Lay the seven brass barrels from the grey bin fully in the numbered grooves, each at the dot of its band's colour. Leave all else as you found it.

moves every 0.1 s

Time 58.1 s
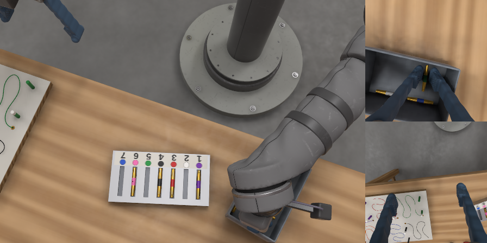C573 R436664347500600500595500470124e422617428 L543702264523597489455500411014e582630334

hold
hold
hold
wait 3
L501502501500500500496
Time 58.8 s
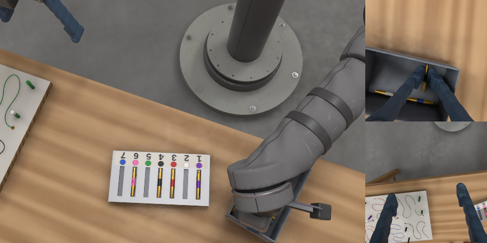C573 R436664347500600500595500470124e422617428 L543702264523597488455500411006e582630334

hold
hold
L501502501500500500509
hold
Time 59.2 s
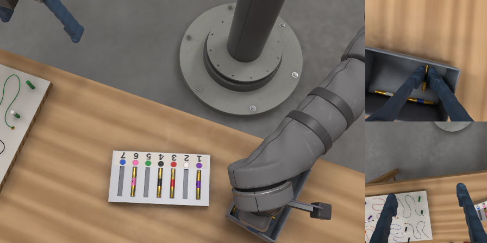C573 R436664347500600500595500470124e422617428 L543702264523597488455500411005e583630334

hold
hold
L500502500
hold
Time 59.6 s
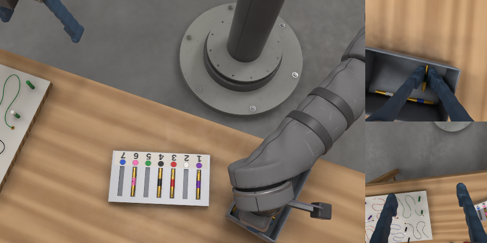C573 R436664347500600500595500470124e422617428 L543702264523597488455500411006e583630334

hold
hold
hold
L501489501
L500476503
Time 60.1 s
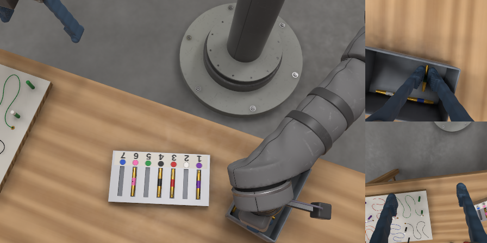C573 R436664347500600500595500470124e422617428 L543701264523597488455500411006e583630334

L496459505500502500500
L490451507499506500500
L481456507498513500500
L472467508497519500500
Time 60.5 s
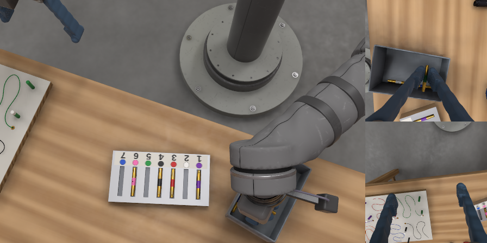C573 R436664347500600500595500470124e422617428 L539688266522596485448498415006e587630332

L465481508497523501500
L460491508496525501500
L458497508496526501500
L456499508495526501500e490500504
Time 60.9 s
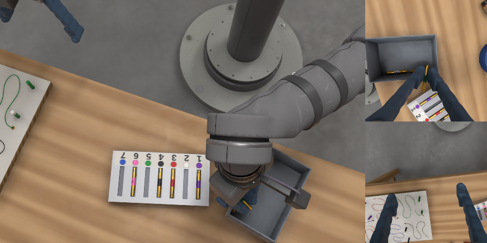C573 R436664347500600500595500470124e422617428 L527684268516596476427495431006e585630333

L456500507495526501500
L456499507495527502500
L456500507496527502500
L456500508496527502500
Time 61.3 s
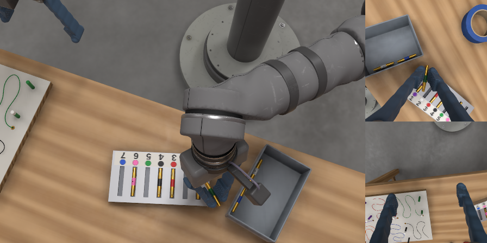C573 R436664347500600500595500470124e422617428 L514684271507595468411491455006e581630334

L456500508496526501500
L456500508495526501500
L457501508495526502500
L456504508495526502500
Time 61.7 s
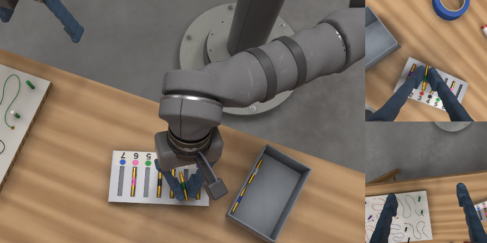C573 R436664347500600500595500470124e422617428 L500684273496593463402489482006e576629336

L457510508496525502500
L458518509496522501500
L461528508497516501500
L466533508
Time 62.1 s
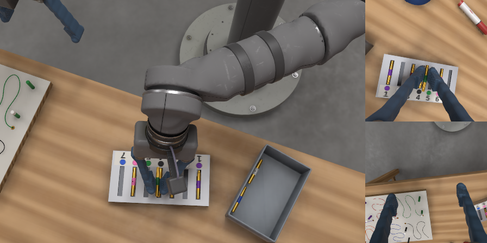C573 R436664347500600500595500470124e422617428 L488689276487592462401488503006e570629340

L476528505
hold
hold
hold
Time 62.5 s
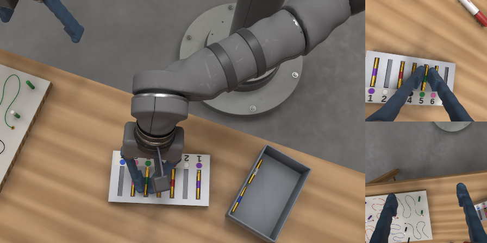C573 R436664347500600500595500470124e422617428 L482696277485591462401487507006e563628345

hold
hold
L500503500
L500505500500499500500
L500505501
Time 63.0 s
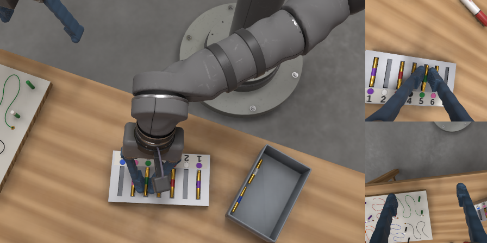C573 R436664347500600500595500470124e422617428 L482697277486591462401487506006e562628346

hold
hold
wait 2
L501500500500500500510
L500500499500500500508
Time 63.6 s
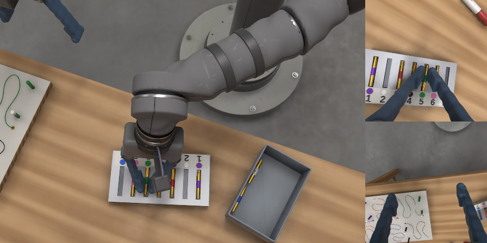C573 R436664347500600500595500470124e422617428 L482697277486591461401487506006e562629346

hold
L500500500
hold
hold
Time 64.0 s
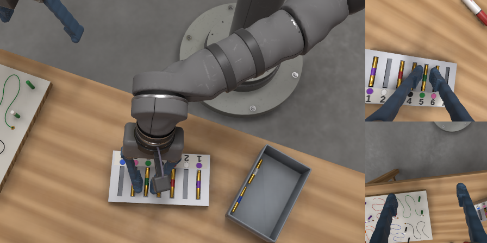C573 R436664347500600500595500470124e422617428 L482697277486591461401487506014e562629346

L500490500
L500472500
L500463500
L500470500
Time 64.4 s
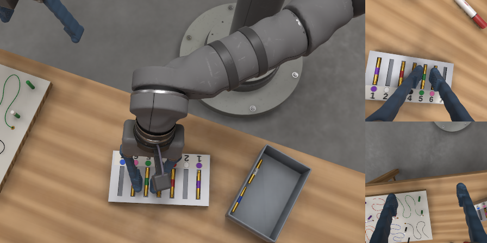C573 R436664347500600500595500470124e422617428 L483691277486591461401487506014e564628344

hold
hold
hold
hold
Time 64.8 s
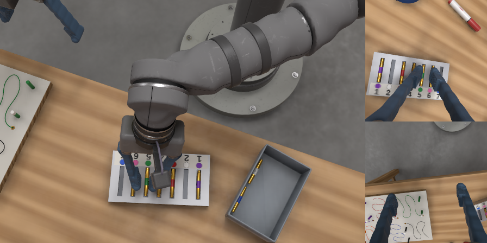C573 R436664347500600500595500470124e422617428 L483687277486591461401487506014e565626343

L510498501503493501486
L521496502506486501500
L534494504509480502500
L542493506510477502500e530509483
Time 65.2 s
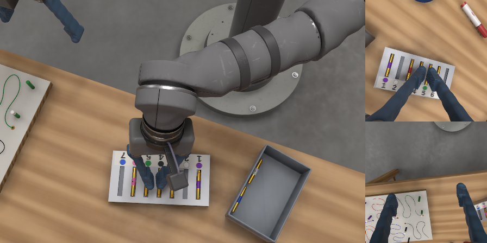C573 R436664347500600500595500470124e422617428 L489686278489593465401485491000e568628341

L548493506510476501500
L551494506510475501500
L552497507511475501500
L552499507511475501500
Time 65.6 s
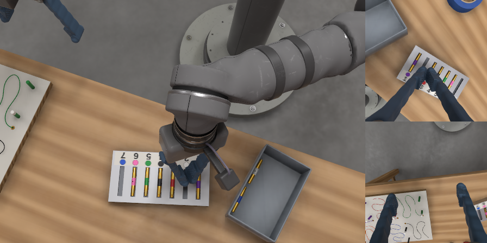C573 R436664347500600500595500470124e422617428 L504684280495596473408486464000e579632336

L553501507511476501500
L552502507511476501500
L552502507511475501500
L552502507511475501500
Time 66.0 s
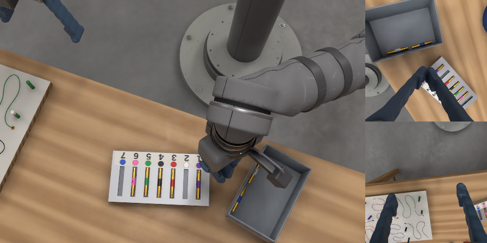C573 R436664347500600500595500470124e422617428 L520685282499599483421489440000e591637333

L551502507511475501500
L549503507511475502500
L544502506511475502500
L537502506511477502500
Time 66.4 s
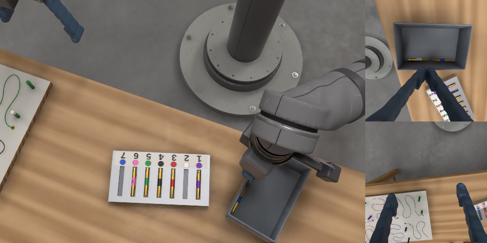C573 R436664347500600500595500470124e422617428 L535685284500600494440495420000e603639331

L525502504508483501500
hold
hold
hold
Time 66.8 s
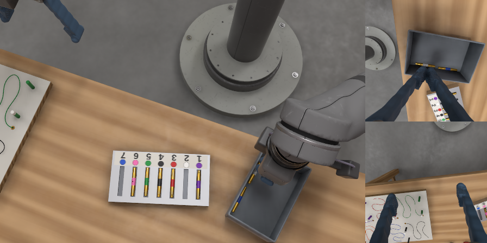C573 R436664347500600500595500470124e422617428 L540686284499600499449499414000e608639330

hold
hold
L501516500501499500500
L502531499
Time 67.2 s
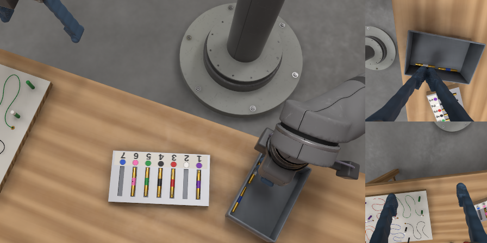C573 R436664347500600500595500470124e422617428 L540687284500600500449500414000e608639330

L502541499
L501540499
L500532500
L500524501
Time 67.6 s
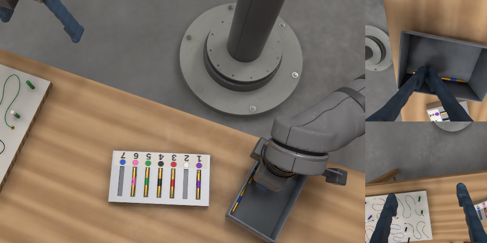C573 R436664347500600500595500470124e422617428 L540699284500600501450501413000e607645333

L499514501
L502507499
L514503492
L525502486
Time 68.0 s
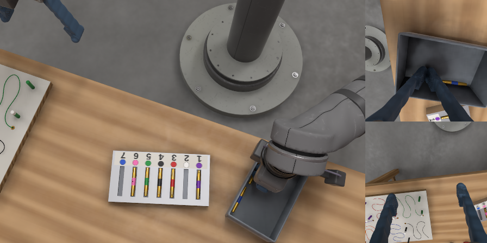C573 R436664347500600500595500470124e422617428 L542701283500600500450500413000e608646334

L517497490
L500491500
L488494507
L490503506
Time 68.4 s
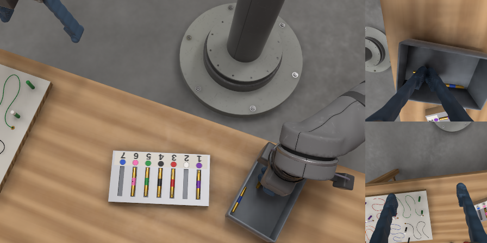C573 R436664347500600500595500470124e422617428 L543700283499600500450500413000e610645333

L504507498500500499500
L516503491500501499500
L518483493500508500500
L513467499500518500500
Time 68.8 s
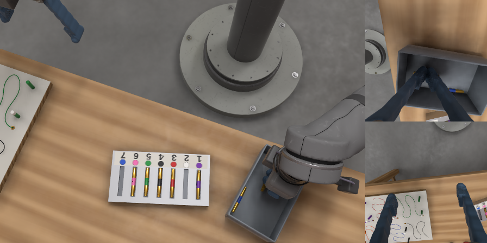C573 R436664347500600500595500470124e422617428 L547699281500600500447500415000e611645333

L506465503500538500500
L502477503500555500500
L501491501500568499500e496502502
L500497500500573500500e494506504
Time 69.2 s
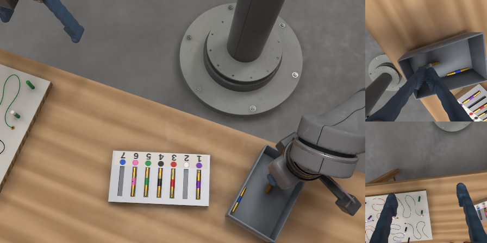C573 R436664347500600500595500470124e422617428 L548692282500600500410500457000e613643331

L499499500500575500500e493507504
L500500500500572500500e495506504
L500500500500553500500
L500500500500531500500
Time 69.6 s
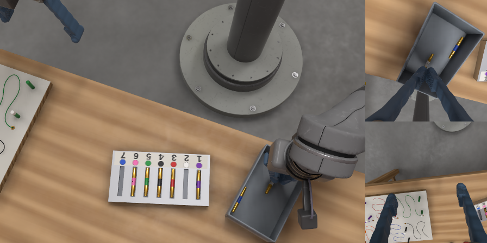C573 R436664347500600500595500470124e422617428 L547692282500600500404500526000e611645332

L500500500
hold
hold
hold
L500500499500507500514
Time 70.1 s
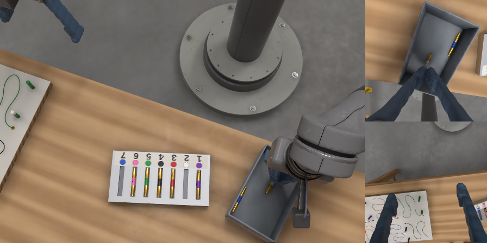C573 R436664347500600500595500470124e422617428 L547692282500600500405500532000e611645333

L499501498500513500500
L498503497500518500500
L498506497500518500500
L498515497
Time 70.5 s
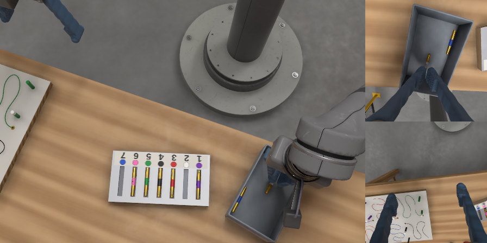C573 R436664347500600500595500470124e422617428 L547692281500600500411500547010e610645333

L498525497500507500500
L499528498
L499525499
L500519500
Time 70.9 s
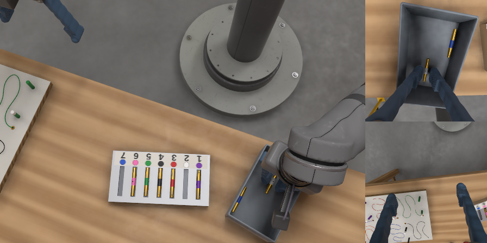C573 R436664347500600500595500470124e422617428 L547700280500600500415500552014e609648334

L500514500
hold
hold
L500503500
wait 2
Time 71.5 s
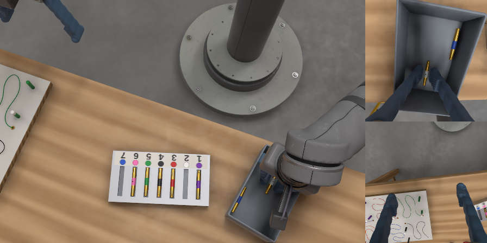C573 R436664347500600500595500470124e422617428 L547703280500600500415500552014e609649335

L500503500500500500493
hold
hold
hold
hold
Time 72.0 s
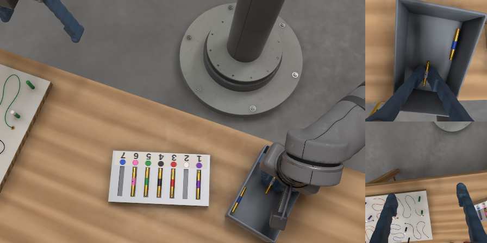C573 R436664347500600500595500470124e422617428 L547703280500600500415500552006e609649335

hold
hold
L500502500500500500496
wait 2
L500502500500500499509
hold
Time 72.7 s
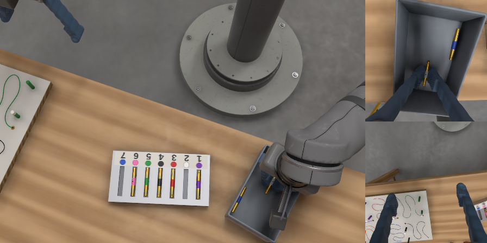C573 R436664347500600500595500470124e422617428 L547703280500600500415500552006e609649335

hold
L500502500500500500500
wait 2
L500489499
L498475498500499500500
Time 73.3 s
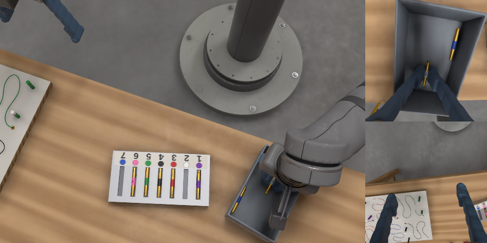C573 R436664347500600500595500470124e422617428 L547702280500600500415500552007e608649335

L490456496500497501500
L479447496499495501500
L461455497499490502500
L444470498498485502500
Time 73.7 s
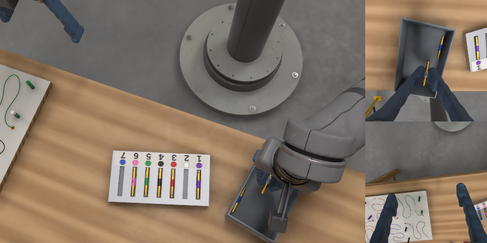C573 R436664347500600500595500470124e422617428 L541689279499600499412499548007e605642332

L431485499498481503500
L425495499497480504500
L425507500496479505500
L429518500495479505500
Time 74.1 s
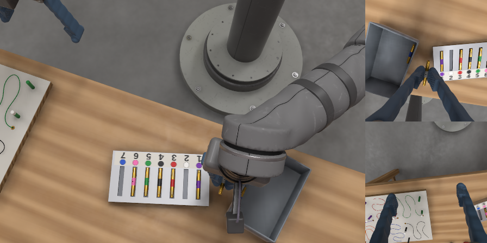C573 R436664347500600500595500470124e422617428 L517686279496600497404497526007e586633333

L440530499495479505500
L453535498495480505500
L471529497496485504500
hold
